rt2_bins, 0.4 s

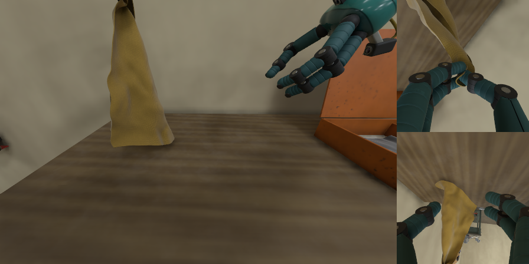R 466 -153 244, 18 61 -77, -98 8 -17, 61, tips 0 -40 145, 12 39 146, -12 38 146. L 537 141 388, 64 -7 -77, 67 55 50, 0, tips 0 2 142, 12 -4 144, -12 -5 145. Base. Head 0 28. Camera 199 0 271, 88 0 -47, 0 -100 0

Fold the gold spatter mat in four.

0 131 130 131 152 130 131 125 128 128 128 128 128 128 128 129 128 119 112 174 148 119 99 255 128 128 128 128 128 128 128 128 128 128 128 128 128 128
